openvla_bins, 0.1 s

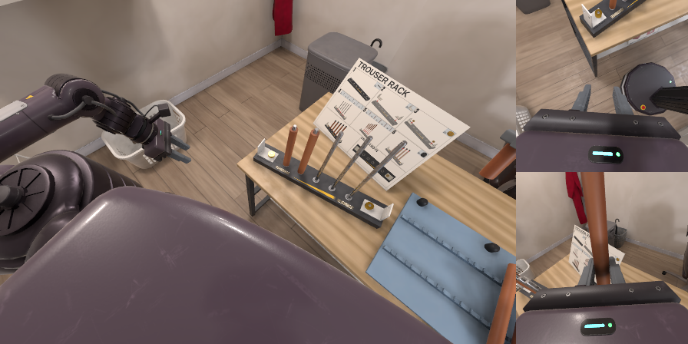R 510 -67 383, 11 -63 77, 99 10 -6, 24. L -227 -59 618, 49 33 81, 24 84 -49, 41. Base. Head 31 60. Camera 697, 0 -50 -87

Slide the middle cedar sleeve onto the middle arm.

108 116 127 138 129 128 1 128 128 128 128 128 128 95 128 128 128 128 128
